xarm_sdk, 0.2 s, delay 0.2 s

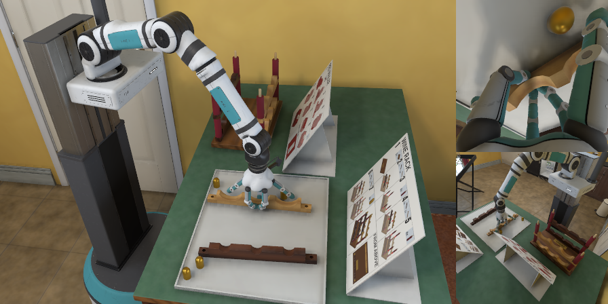R 665 -113 27, -1 0 -100, 18 -98 -1, 19, tips 0 -18 146, 108 -35 134, 7 15 145, -8 15 145, -107 -34 135. Base. Camera 1048 -1117 1043, -35 72 -60, 92 38 -7
arm.set_servo_cartesian([665.4, -112.9, 26.6, -179.7, 0.3, 10.6])
arm.set_gripper_position(101)
arm.move_thumb(0.0, -18.0, 146.0)
arm.move_index(107.7, -35.0, 133.8)
arm.move_middle(7.3, 15.4, 145.5)
arm.move_ring(-7.7, 15.4, 145.2)
arm.move_little(-107.0, -34.5, 134.6)
base.move(0.0, 0.0, 0.0)

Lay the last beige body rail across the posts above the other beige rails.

arm.set_servo_cartesian([664.9, -107.4, 95.3, -179.7, 0.3, 11.1])
arm.set_gripper_position(21)
arm.move_thumb(0.0, 15.1, 120.8)
arm.move_index(99.9, -32.3, 140.3)
arm.move_middle(-3.8, -11.6, 126.5)
arm.move_ring(4.4, -9.6, 127.1)
arm.move_little(-99.1, -32.2, 140.7)
